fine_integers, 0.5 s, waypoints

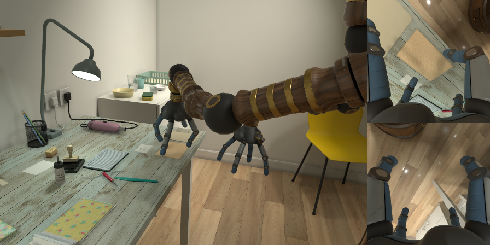R 434 -395 675, 9 17 -98, 97 -22 6, 195, tips 0 -110 179, 109 0 179, 0 109 179, -109 0 179. L 712 -260 800, 6 -5 -100, -100 1 -6, 103, tips 0 62 179, 144 0 159, 0 -61 179, -140 0 163. Camera 356 839 1275, 26 -91 -32, -96 -29 3
43352,-39496,67453,-23875,-19099,-2752,19540,0,-10959,17892,10940,2,17898,-1,10940,17898,-10941,2,17898,71212,-25961,80007,-22019,22268,-1148,10342,0,6162,17857,14413,0,15930,1,-6141,17889,-14003,2,16275

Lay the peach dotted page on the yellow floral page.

43338,-39491,67446,-23880,-19107,-2768,19540,0,-10955,17894,10935,2,17900,-1,10935,17900,-10935,2,17900,72202,-27433,78536,-22085,22344,-51,10389,0,6230,17906,14622,0,15765,1,-6147,17915,-14509,2,15806
